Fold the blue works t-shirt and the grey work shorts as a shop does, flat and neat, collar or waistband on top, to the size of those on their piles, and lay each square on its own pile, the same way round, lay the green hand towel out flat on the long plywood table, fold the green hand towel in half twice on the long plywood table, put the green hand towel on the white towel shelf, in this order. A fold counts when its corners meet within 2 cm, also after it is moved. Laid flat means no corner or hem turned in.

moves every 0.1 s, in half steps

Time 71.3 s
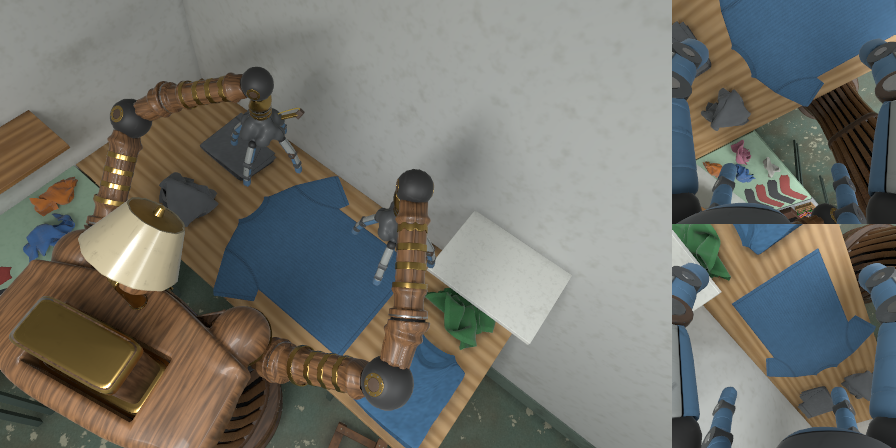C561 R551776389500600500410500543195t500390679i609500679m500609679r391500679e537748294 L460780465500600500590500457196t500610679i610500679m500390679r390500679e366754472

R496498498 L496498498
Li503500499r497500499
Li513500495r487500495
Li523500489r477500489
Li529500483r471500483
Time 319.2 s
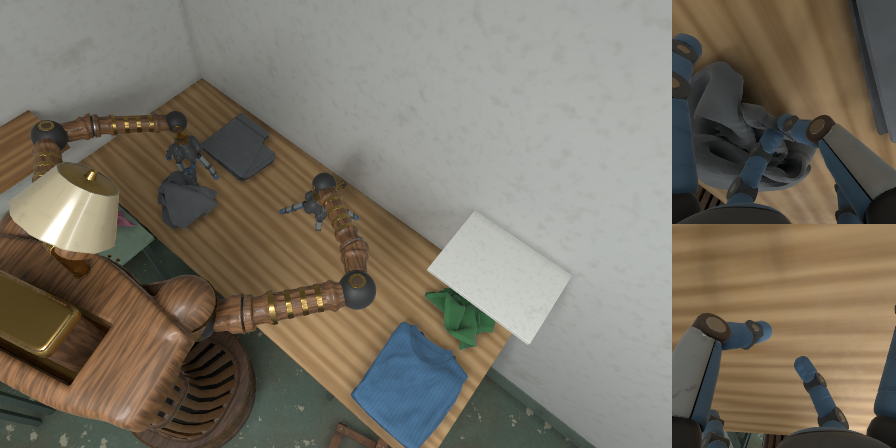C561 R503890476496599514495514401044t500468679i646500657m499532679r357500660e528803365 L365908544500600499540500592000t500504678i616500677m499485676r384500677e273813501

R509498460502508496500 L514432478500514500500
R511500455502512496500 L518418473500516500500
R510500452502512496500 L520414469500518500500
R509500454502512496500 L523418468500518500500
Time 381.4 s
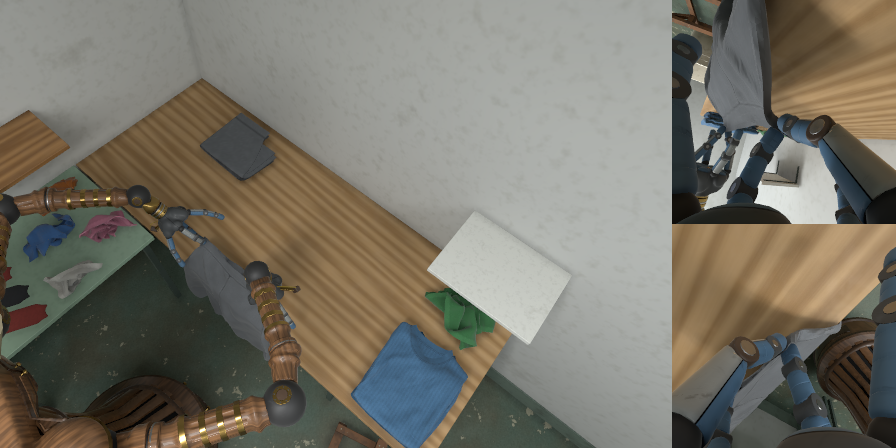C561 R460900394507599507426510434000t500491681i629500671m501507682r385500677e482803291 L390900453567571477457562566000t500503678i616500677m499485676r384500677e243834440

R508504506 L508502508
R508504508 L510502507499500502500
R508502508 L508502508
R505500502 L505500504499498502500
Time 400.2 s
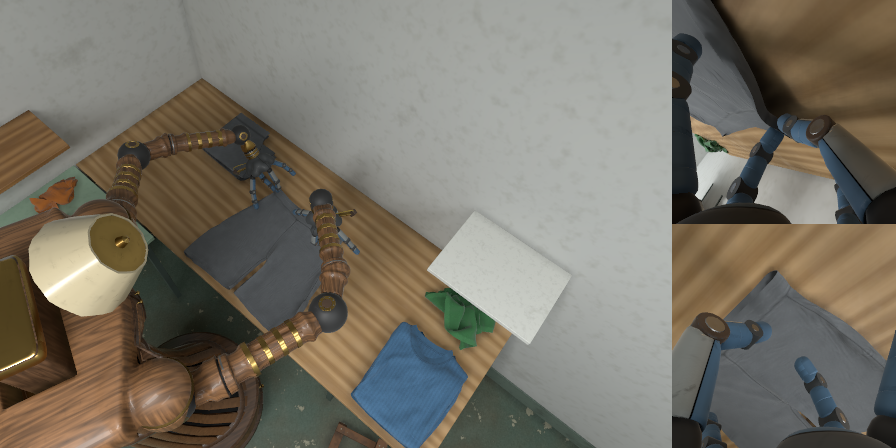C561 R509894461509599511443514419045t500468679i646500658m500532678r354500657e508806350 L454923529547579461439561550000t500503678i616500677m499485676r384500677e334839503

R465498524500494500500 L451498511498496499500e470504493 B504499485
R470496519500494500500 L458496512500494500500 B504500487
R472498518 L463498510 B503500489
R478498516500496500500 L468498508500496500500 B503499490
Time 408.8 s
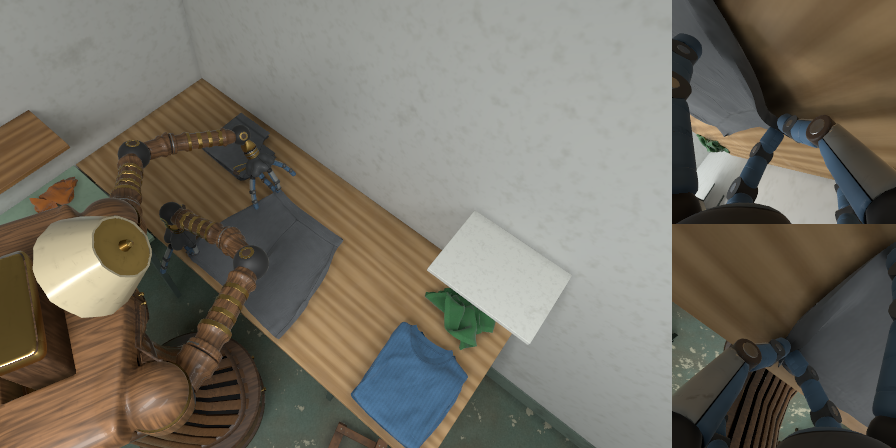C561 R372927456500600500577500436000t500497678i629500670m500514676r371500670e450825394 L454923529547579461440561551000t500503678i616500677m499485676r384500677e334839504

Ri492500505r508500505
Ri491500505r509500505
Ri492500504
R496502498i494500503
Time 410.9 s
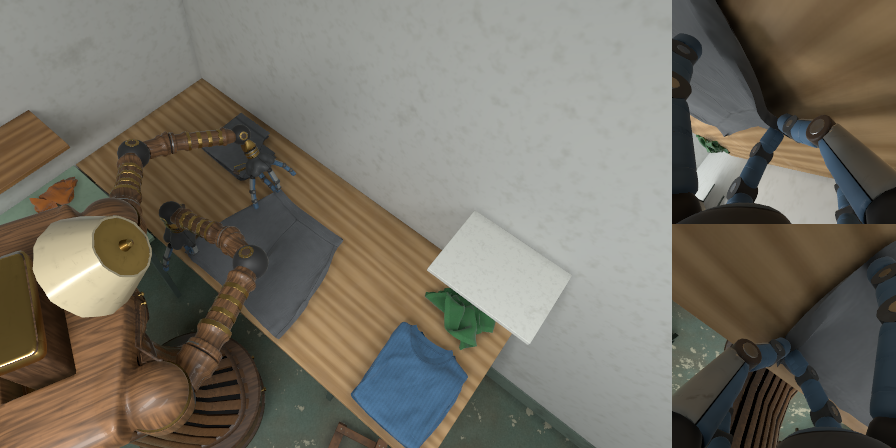C561 R371926456499600500577501436000t500497678i616500677m500514676r384500677e450824394 L454922529547579461439561551000t500503678i616500677m499485676r384500677e334838504

R506448492505500504500 L505464493506500507500
R509432489505500504500 L507450490509500510500
R513420486504500506500 L510444487510500511500
R518418479506500507500e548470480 L513442486510500511500
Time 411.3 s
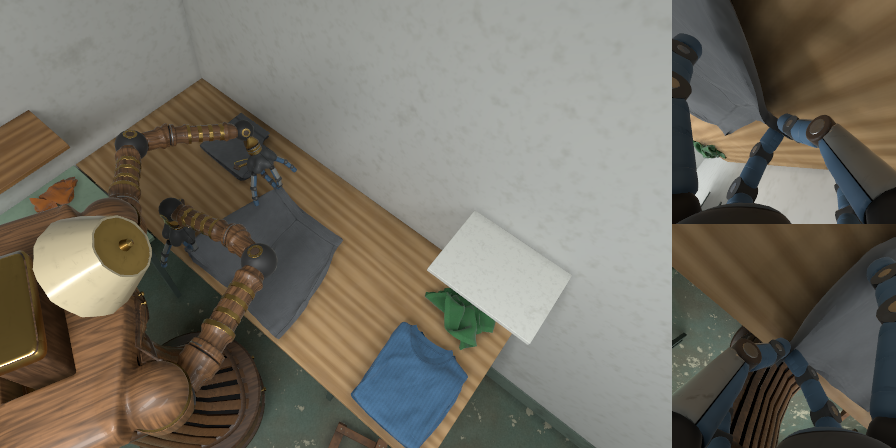C561 R373912455496600504577506436000t500497678i616500677m500514676r384500677e458816392 L456913527541585466435553554000t500503678i616500677m499485676r384500677e335827507

R523420477506500507500 L516444483509500510500
R528424471504500506500 L520446478509500510500
R532426466504500506500 L524448476509500510500
R538430462504500506500 L527452473509500510500
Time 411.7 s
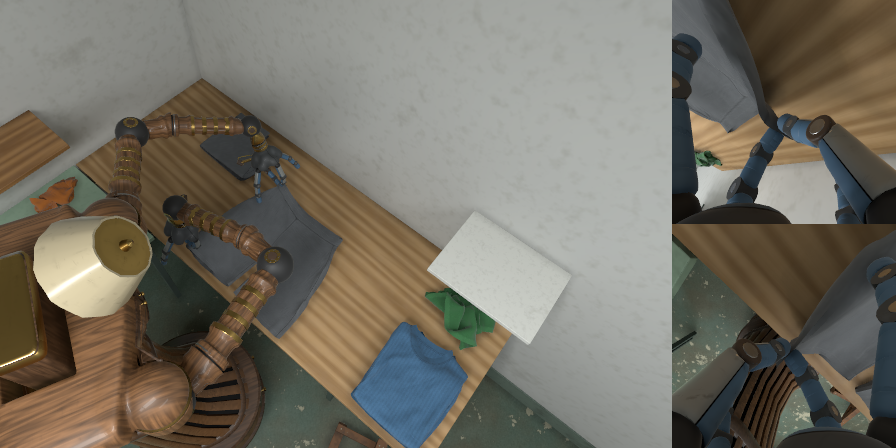C561 R380895449490599509576513437000t500497678i616500677m500514676r384500677e472808385 L460901523534590472431544558000t500503678i616500677m499485676r384500677e340814510

R542434459503500508500 L531454470509500510500
R545438457503500508500 L534456467509500510500
R549444454504500506500 L535460465509500510500
R552450451504500506500 L536464463509500510500e557466503
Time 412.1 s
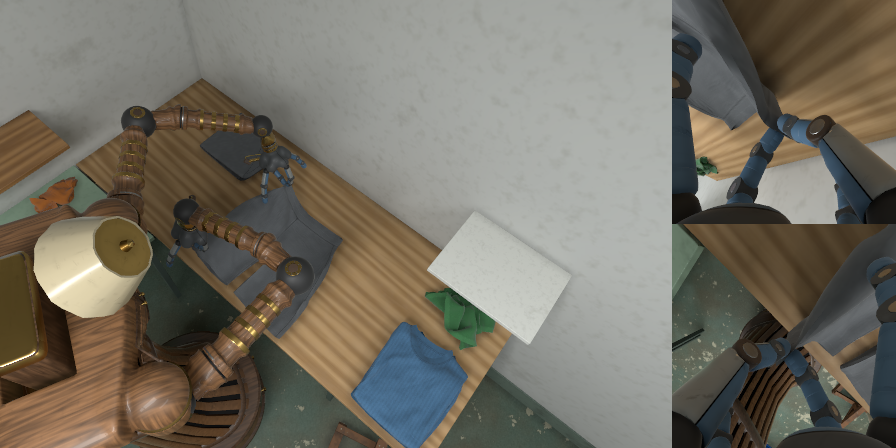C561 R390881440485598513575520437000t500497678i616500677m500514676r384500677e487802373 L467892517527594478428534560000t500503678i616500677m499485676r384500677e349802511

R553452449504500506500 L538466462509500510500e563468501
R554458447504500506500 L540468463509500510500e562468499
R556462446504500506500 L541472461509500510500
R560468443504500506500 L542476459510500511500
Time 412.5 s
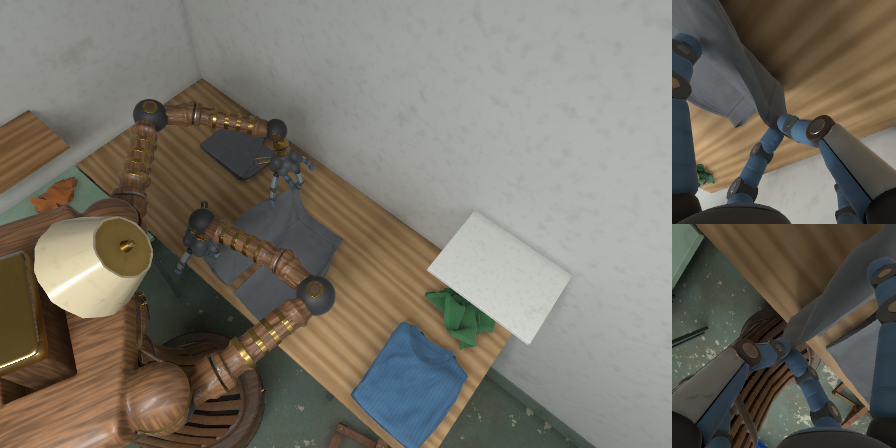C561 R403871429480597517574526438000t500497678i616500677m500514676r384500677e501798357 L476886510518597485425524562000t500503678i616500677m499485676r384500677e362793511

R560472443504500506500 L543480458510500511500
R561478441504500506500 L543482456509500510500
R561484441504500506500 L545486457509500510500
R563490440504498506500 L545490457509500510500
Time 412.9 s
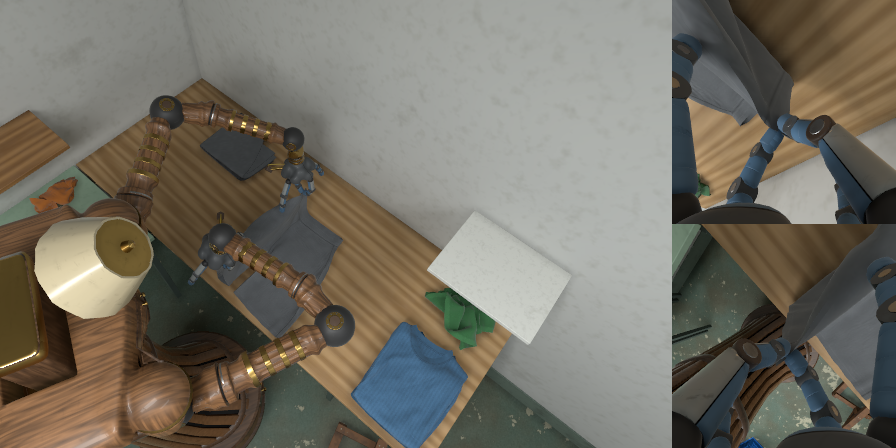C561 R417866417476595521573532439000t500497678i616500677m500514676r384500677e514799336 L486883501510599491424513563000t500503678i616500677m499485676r384500677e378787508

R563494440504498506500 L545494457509500510500
R561500440504500506500 L545498457509500508500
R563506440504500506500 L545502457509500508500
R563512440504500506500 L545506457510500511500
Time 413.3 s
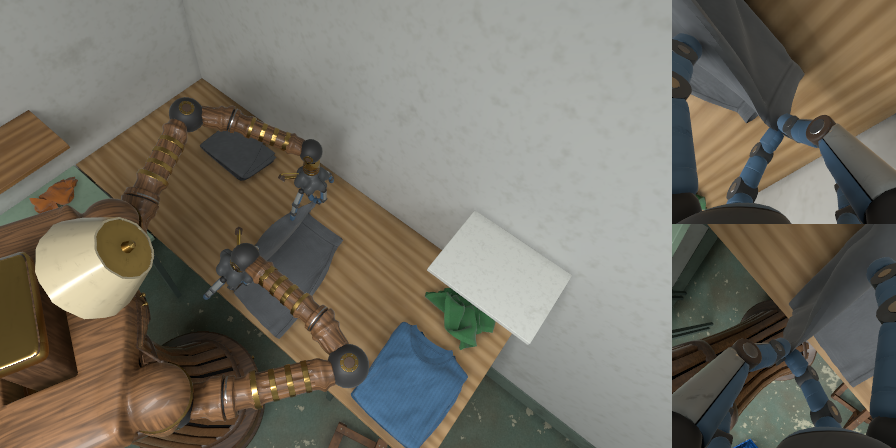C561 R431866404471593524571538441000t500497678i616500677m500514676r384500677e522804311 L497883492502600498423503564000t500503678i616500677m499485676r384500677e394784504

R561518441504500506500 L544510458510500511500
R560524443506500507500 L544514458510502511500
R557530444506500507500 L542518459510500511500
R557538444504502506500 L540522459509500508500
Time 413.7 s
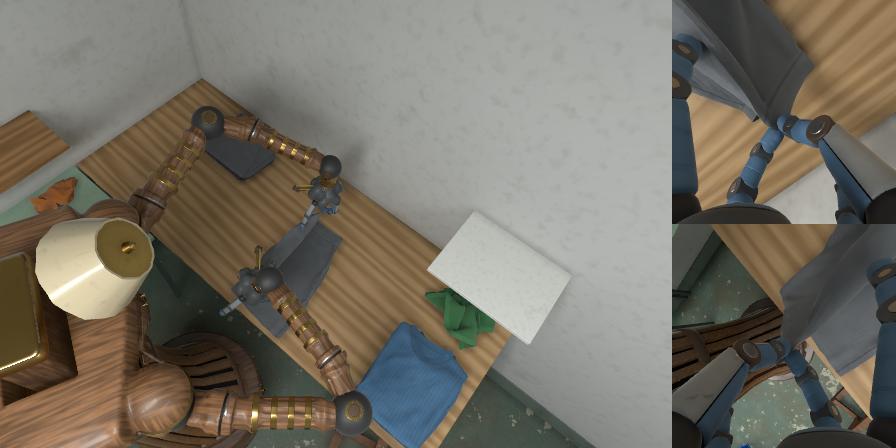C561 R445872392466590528569544443000t500497678i616500677m500514676r384500677e523813284 L507887484493600505423492564000t500503678i616500677m499485676r384500677e412785496

R554542447504500506500e482556392 L539528460511500509500
R550548450504500506500 L538532464510500511500
R549556454504500506500 L535536465510500511500
R544562458507500505500 L531540470510500511500
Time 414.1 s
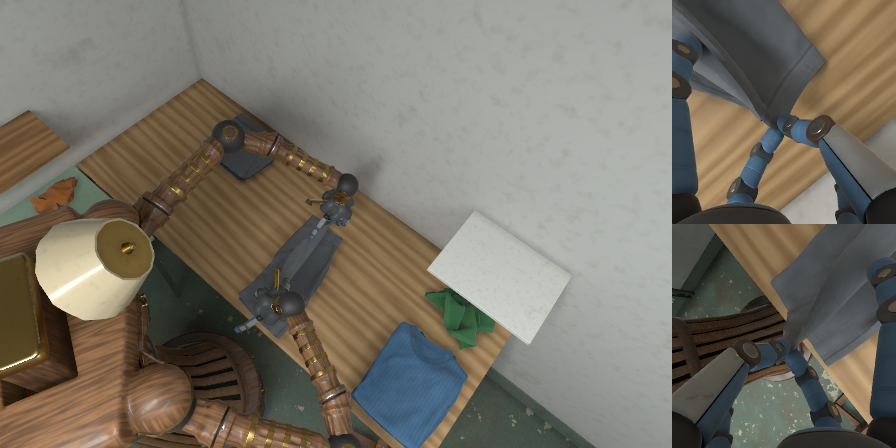C561 R457883382461587532567550445000t500497678i616500677m500514676r384500677e518825261 L515894476485598512424480563000t500503678i616500677m499485676r384500677e429790487

R538566462507500505500 L527544473510500511500
R532570468506500507500 L524546476511500509500
R527574473504502506500 L520548480510502511500
R520578478504502506500 L515550487510502511500
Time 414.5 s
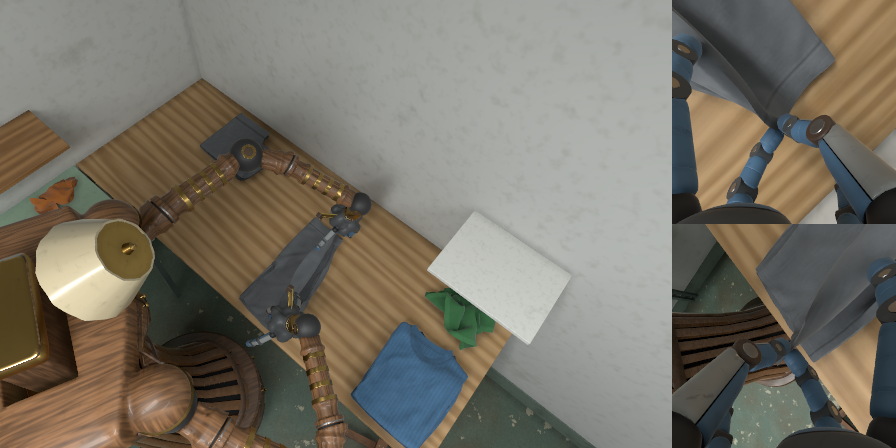C561 R465899375457583536564556447000t500497678i616500677m500514676r384500677e510838246 L521905471475595519427469561000t500503678i616500677m499485676r384500677e442798476

R515578487506500507500 L509552489511500509500
R508568491505500504500 L506546492509500508500
R505554493504500502500e478540490 L502536495508500508500
R502536496502500501500 L499524497507500505500
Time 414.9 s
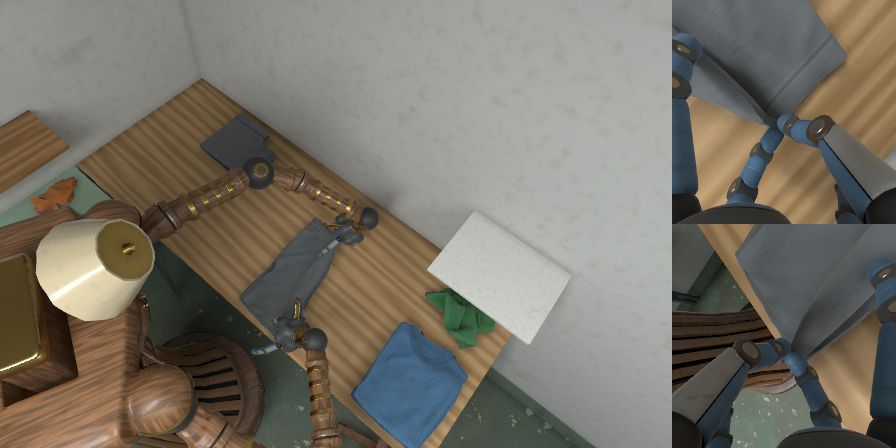C561 R468914372453579539561561450000t500497678i616500677m500514676r384500677e503848241 L523915470468591525430459559000t500503678i616500677m499485676r384500677e450807466

R501520498 L498512499
R498508499
L497500501
hold
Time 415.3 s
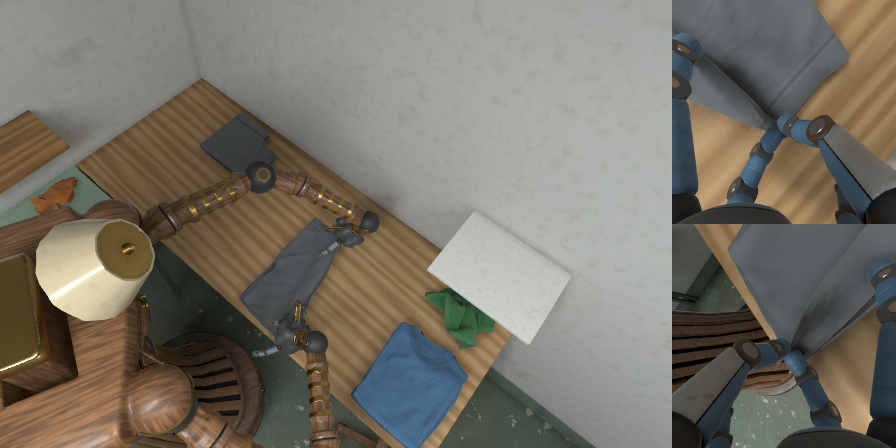C561 R468917372453579539561561450000t500497678i616500677m500514676r384500677e502850241 L523917470467591527430458558000t500503678i616500677m499485676r384500677e451809465

hold
hold
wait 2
R497500503
hold
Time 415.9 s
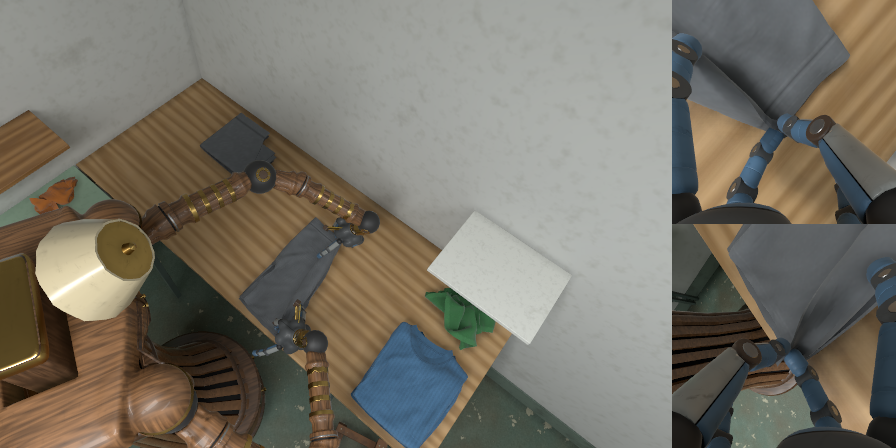C561 R468917372453579539561561450000t500497678i616500677m500514676r384500677e502850241 L523917470468591527430458558000t500503678i616500677m499485676r384500677e451809465

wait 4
R497498501
R495498502 L495498502 B501499500
R492498503 L492498503 B501497500
R490500507 L490498507 B502496500
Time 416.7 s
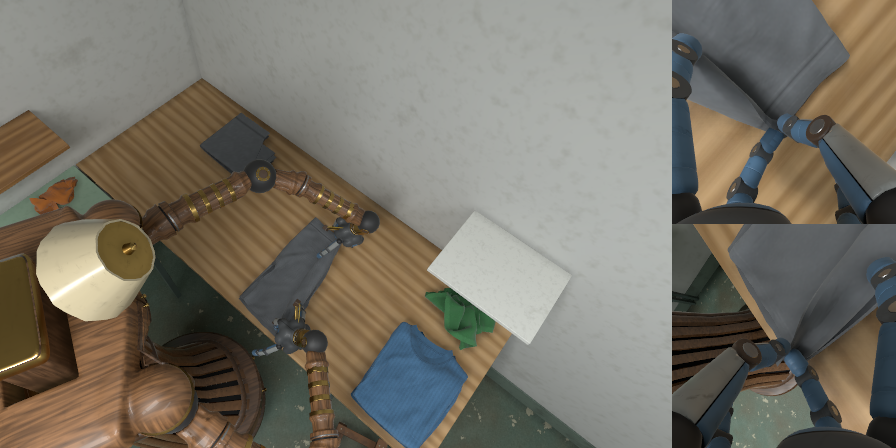C561 R468917373453579539561561450000t500497678i616500677m500514676r384500677e503850241 L523917469468591527430458558000t500503678i616500677m499485676r384500677e451809465

R488500508502500501500 L488498508 B503495500
R487498510 L487498510 B504493500
R484498511 L484500511 B504492500
R482498512 L482498512 B504491500
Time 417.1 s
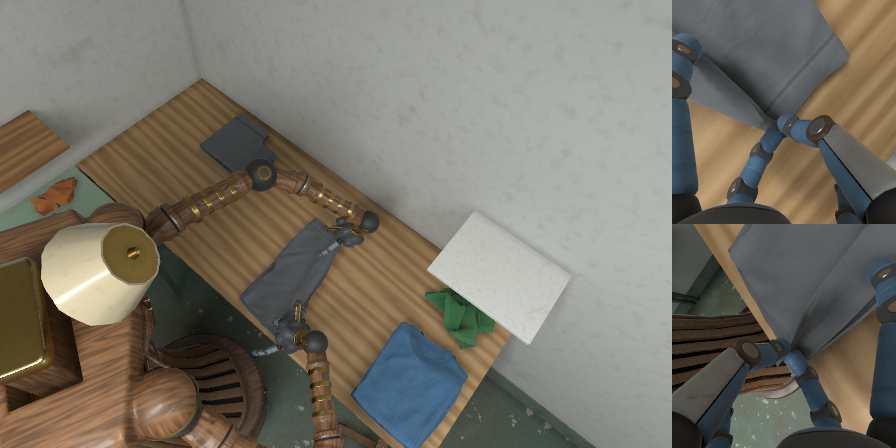C561 R468917373453579540561562450000t500497678i616500677m500514676r384500677e506851241 L523917470468591527430458558000t500503678i616500677m499485676r384500677e452808466

R478498515 L478498515 B505490500
R478498516 L478498516 B506489500
R478500516 L479498517 B506489500
R478500516 L478498516 B506488500
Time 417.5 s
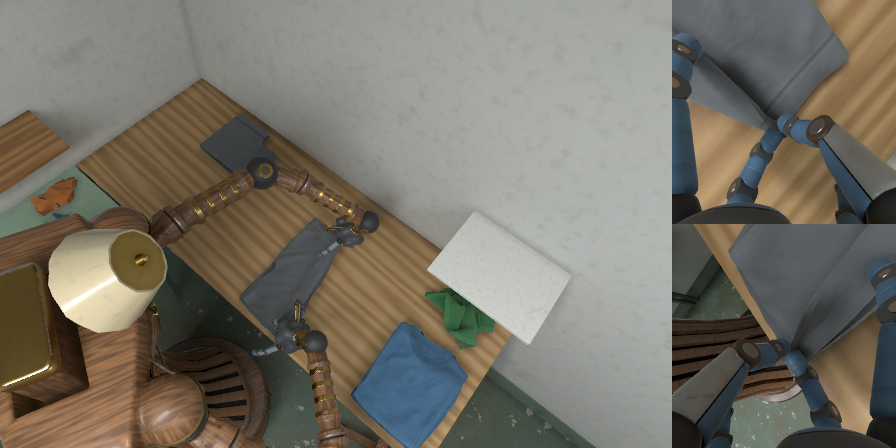C561 R467917373452579540561562450000t500497678i616500677m500514676r384500677e512852242 L523917470468591527430458558000t500503678i616500677m499485676r384500677e453806467

R475498517 L474498519 B507487500
R475498517 L472498518 B507486500
R474500519 L472498518 B507486500
R472498518 L472498518 B507486500
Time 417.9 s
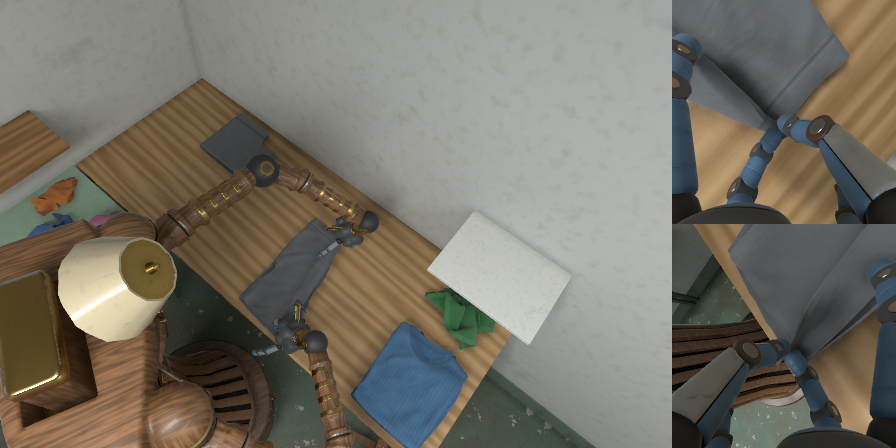C561 R468917373453579540561562450000t500497678i616500677m500514676r384500677e518854243 L523917470468591527430458558000t500503678i616500677m499485676r384500677e454804467

R471498520 L474498519 B507485500
R471498520 L474498519 B507485500
R474498519e501516527 L472498518 B508486501
R474500519 L474498519 B508486500
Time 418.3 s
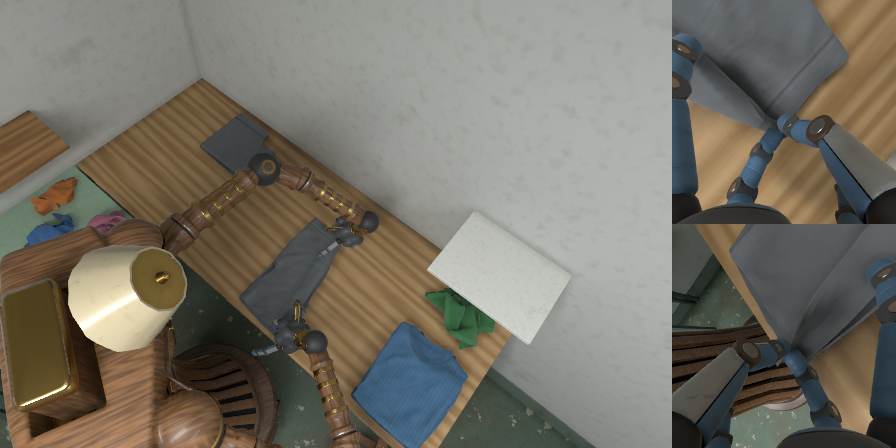C561 R467917373452579540561562450000t500497678i616500677m500514676r384500677e525856244 L523917470468591527430458558000t500503678i616500677m499485676r384500677e455802467

R474500519 L474500519 B507486500
R475498517 L475498517 B506487500
R476498516 L476496516 B506488500
R476500516 L476498516 B506488500
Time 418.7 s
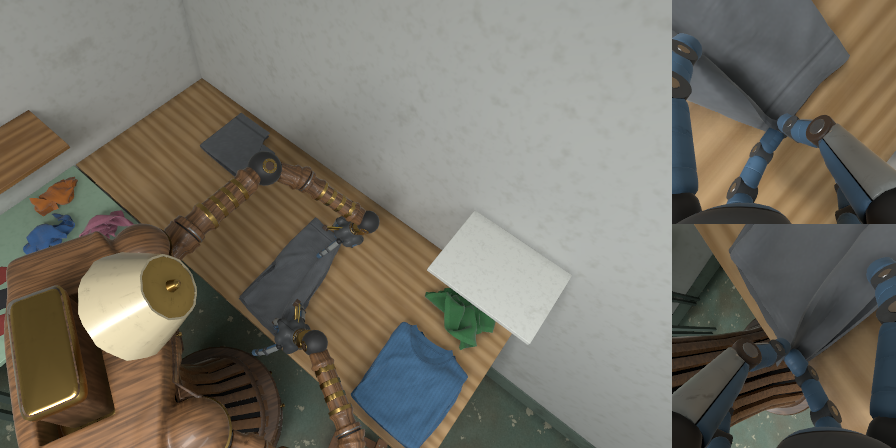C561 R467917373453579540561562450000t500497678i616500677m500514676r384500677e531858246 L523917470468591527430458558000t500503678i616500677m499485676r384500677e456800467

R478500515 L478498515 B506489500
R482498512 L481498513 B506490500
R484498511 L484498512e490508509 B505491500
R484500511 L484498511e495512507 B504492500
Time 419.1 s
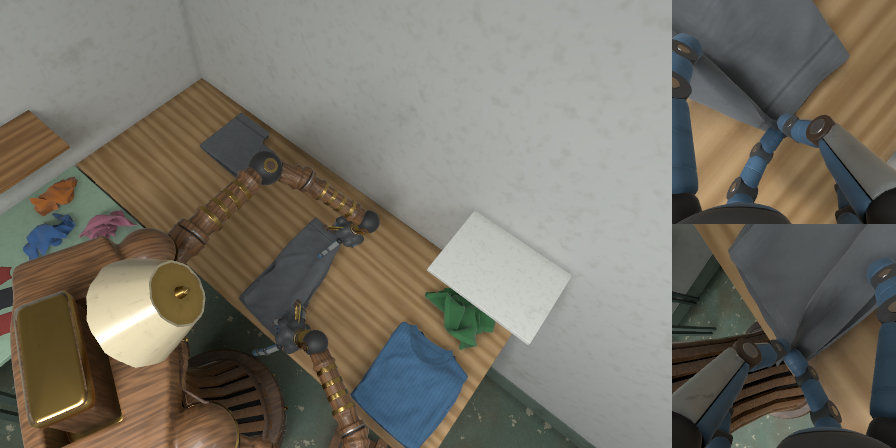C561 R468917373452579539561562450000t500497678i616500677m500514676r384500677e535860247 L523917470468591527430458558000t500503678i616500677m499485676r384500677e456799467

R485500509 L486498507 B503493500
R487498505 L489498506 B503494500
R491498505 L491498505 B502496500
R494498504 L494498504 B501497500
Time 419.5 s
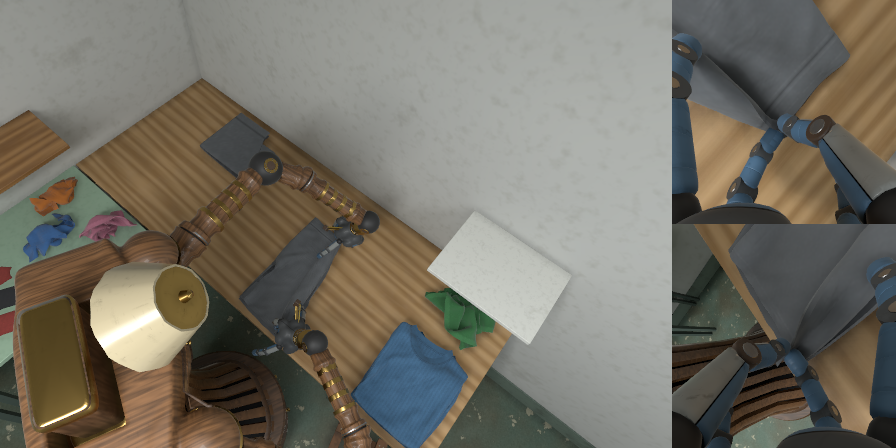C561 R468917373453579540561562450000t500497678i616500677m500514676r384500677e538861248 L523917470468591527430458558000t500503678i616500677m499485676r384500677e456799466

L495498502
hold
hold
hold
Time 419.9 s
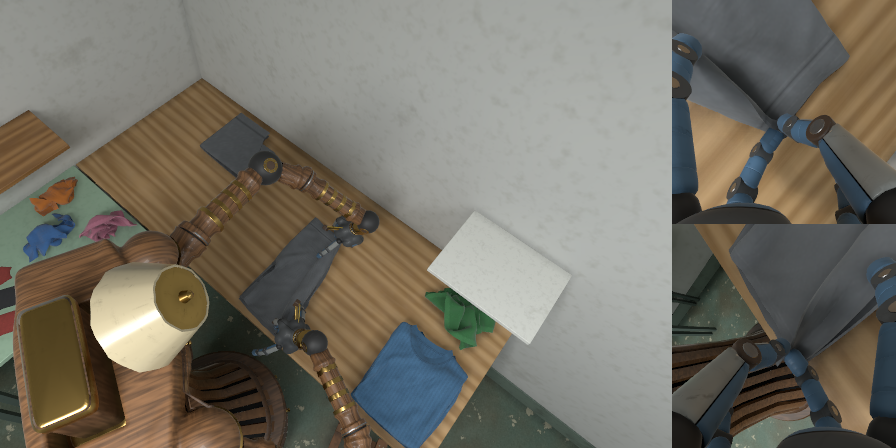C561 R467917373453579540561562450000t500497678i616500677m500514676r384500677e538861248 L523917470468591527430458558000t500503678i616500677m499485676r384500677e456799466

hold
L499496497
hold
hold
L498498499
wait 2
R496492500502500501500 L496494500502500501500
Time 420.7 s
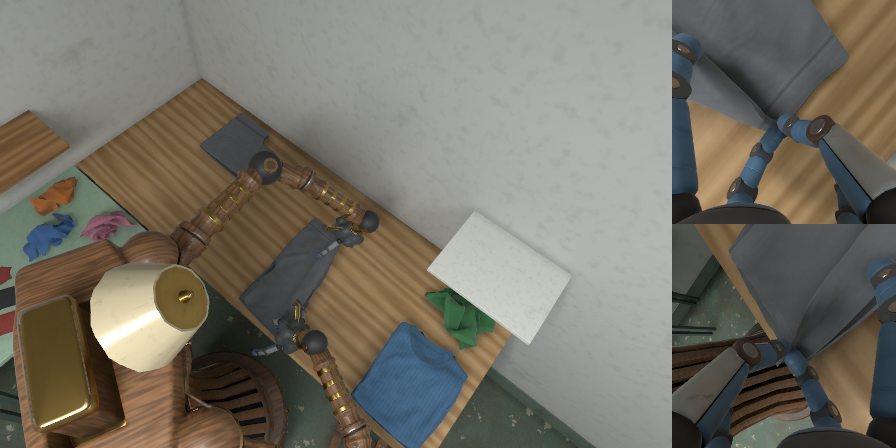C561 R467917373453579540561562450000t500497678i616500677m500514676r384500677e538861248 L523917470468591527430458558000t500503678i616500677m499485676r384500677e456799466

R492484503503500503500 L493488501505500504500
R487472510504500506500 L489478506507500510500
R481460513508500508500 L484470511510500513500
R474446519510500511500 L478460516516500518500
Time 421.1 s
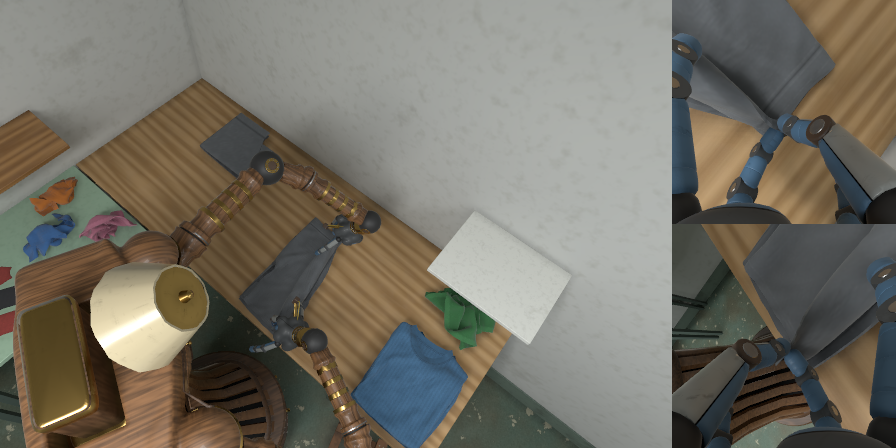C561 R465911375449575542558566452000t500497678i616500677m500514676r384500677e538861248 L520912471462587531433451556000t500503678i616500677m499485676r384500677e458797465

R467436525511500514500 L474452519520500520500
R466432529509500510500 L472450518516500518500
R462434531506500507500 L469452521511500514500
R459438534e508498556 L470454524
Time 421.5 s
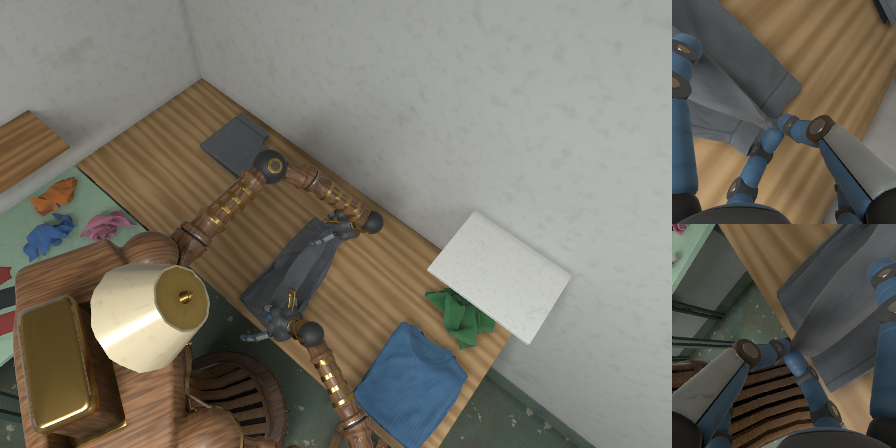C561 R457896382444569546553573456000t500497678i616500677m500514676r384500677e539861255 L514902476452578540440437550000t500503678i616500677m499485676r384500677e460790462

R455442537500500500500 L467458525503498503500
R453444538 L466458527
R452444540499500497500 L467460525
R450446539 L467460525
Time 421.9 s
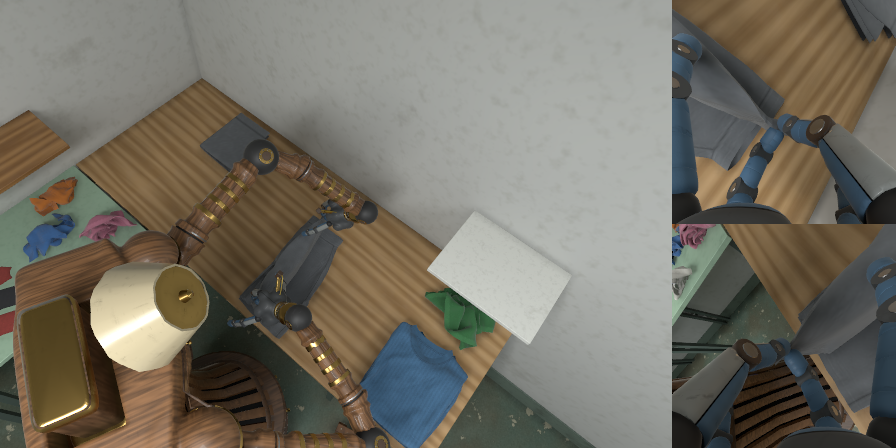C561 R447884390445570545554572455000t500497678i616500677m500514676r384500677e542857273 L507893482451577541441436549000t500503678i616500677m499485676r384500677e453783466

R447446542499502497500 L467460525500500500500
R446444544495502491500 L467462525495500496500e454484526
R446446544489500486500 L466462527491500490500e432496540
R445450546484500482500 L461466529489500486500e423492541
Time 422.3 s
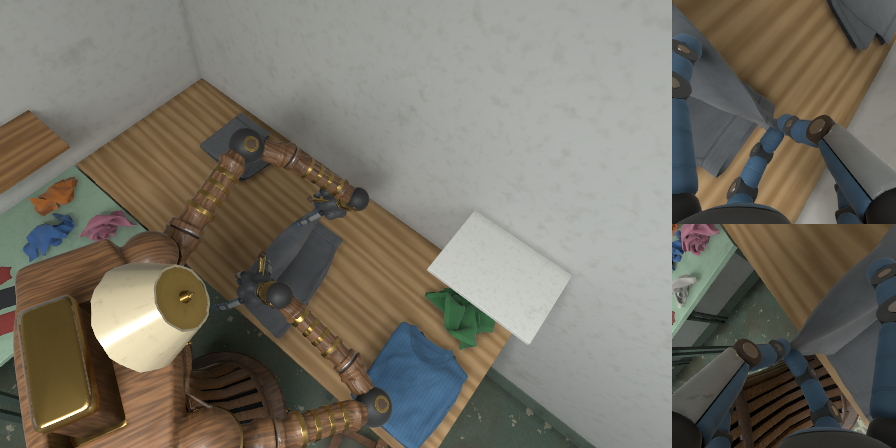C561 R436872400450576542558566451000t500497678i616500677m500514676r384500677e542845300 L500885488454580538438440551000t500503678i616500677m499485676r384500677e441777472

R443454545483500479500 L461470529487500485500e423482532
R447462542482500477500 L465476526485500485500
R451474537482500477500 L467486525486500483500
R454492535482500477500 L468502523485498480500
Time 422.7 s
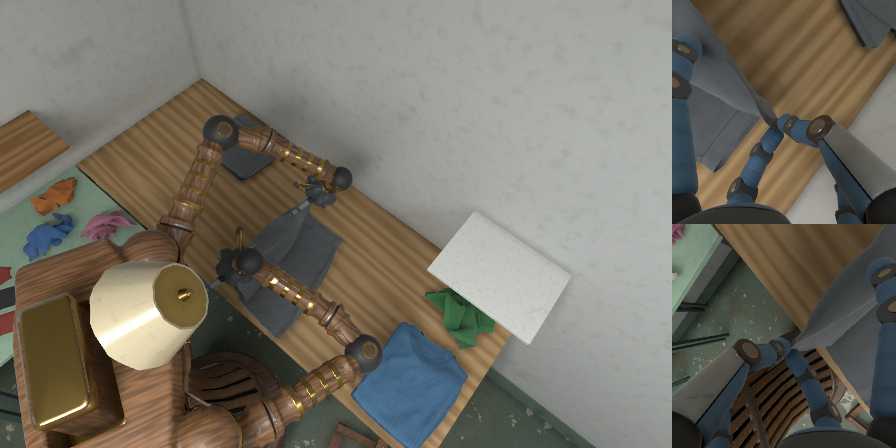C561 R424865410464588530568547443000t500497678i616500677m500514676r384500677e533824330 L492881495465589530432454557000t500503678i616500677m499485676r384500677e422773478

R460508531484500478500 L469514521483500479500
R470516524487500481500 L474518519484500482500
R478518515489500484500 L481518513487500485500
R486514507491500490500 L490512507491500490500
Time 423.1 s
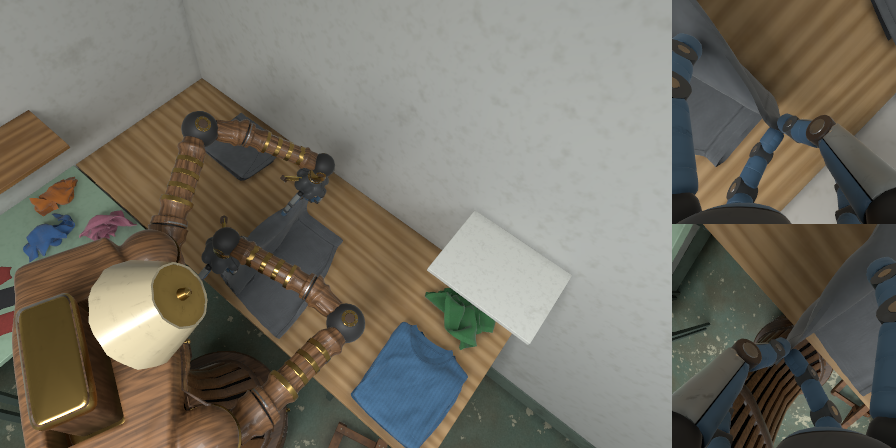C561 R418868416477596519573529439000t500497678i616500677m500514676r384500677e520814347 L487885499477596518427471561000t500503678i616500677m499485676r384500677e407775482

R493508501496500494500 L493508501496500494500
R496504498499500497500
R499500497
hold
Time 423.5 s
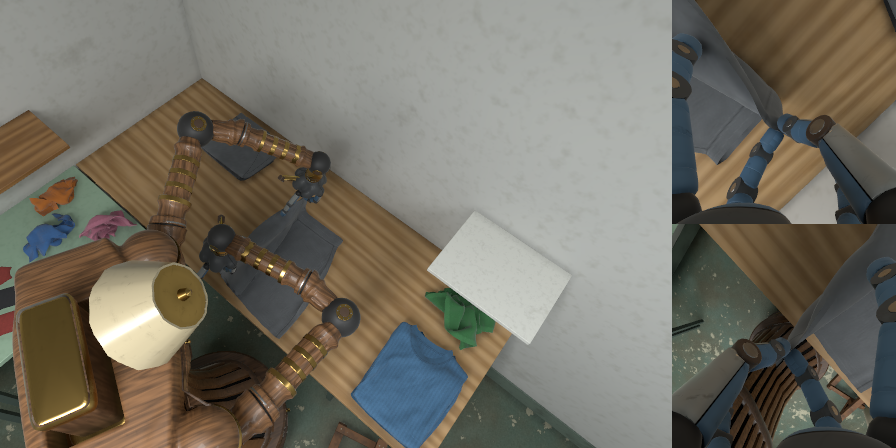C561 R417870416480597516574526438000t500497678i616500677m500514676r384500677e518813349 L486887499480597517426474562000t500503678i616500677m499485676r384500677e404776483

hold
hold
hold
R498498495
